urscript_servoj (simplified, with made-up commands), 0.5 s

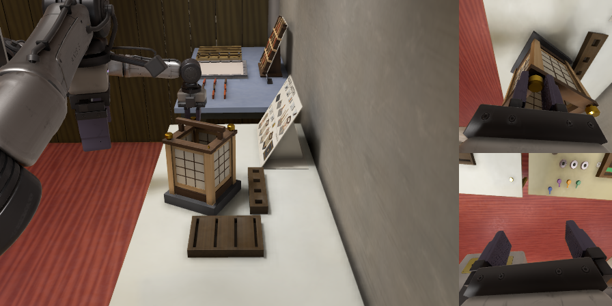R joints 109 57 -74 134 121 -105 77, 319 -227 590, 0 0 -100, 9 -100 0, 94. L joints 51 66 -56 72 77 -83 -101, 509 584 266, 0 -1 -100, 97 -22 0, 25. Torso joints 474. Base. Camera 435 -863 854, 12 88 -45, 99 -15 -2
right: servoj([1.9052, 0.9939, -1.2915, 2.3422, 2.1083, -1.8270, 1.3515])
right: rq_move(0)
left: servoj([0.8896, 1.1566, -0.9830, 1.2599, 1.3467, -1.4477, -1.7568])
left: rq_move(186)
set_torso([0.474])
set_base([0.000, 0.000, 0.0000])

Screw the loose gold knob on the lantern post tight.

right: servoj([1.9057, 0.9959, -1.2910, 2.3424, 2.1096, -1.8287, 1.3504])
left: servoj([0.8831, 1.1492, -0.9885, 1.2509, 1.3475, -1.4371, -1.9017])
left: rq_move(216)
